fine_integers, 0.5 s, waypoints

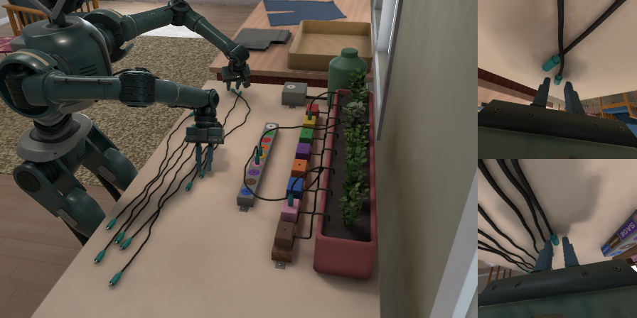R 467 -88 26, 6 -56 -83, 100 8 2, 20. L 411 517 26, -27 48 -83, -88 -48 1, 28. Base. Camera 846 -1152 780, -21 81 -54, 97 23 -3
46696,-8755,2647,17966,19392,-5277,2034,41064,51679,2552,-23720,14121,7170,2831,0,0,0

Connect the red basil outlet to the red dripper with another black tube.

47342,-8689,1509,17961,19408,-5256,2031,41113,51646,1331,-23735,14107,7145,2831,-14,9,0
